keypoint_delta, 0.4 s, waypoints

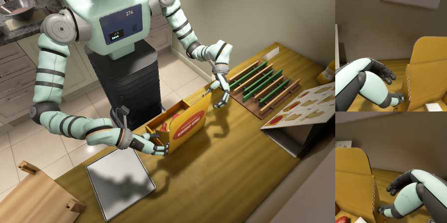R -35 542 259, 58 65 50, 65 0 -76, 30, tips 12 18 105, 18 61 105, 4 61 105. L 154 542 422, -58 64 -50, -66 0 76, 30, tips 12 -18 104, 18 -60 105, 3 -61 105. Base. Camera 1445, -2 82 57, 100 3 0

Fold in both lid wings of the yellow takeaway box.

R522500519496500503502500496t502501500i500499500m500499500 L478500482498501503504500496t501500500i500500500m500500500 B500500500
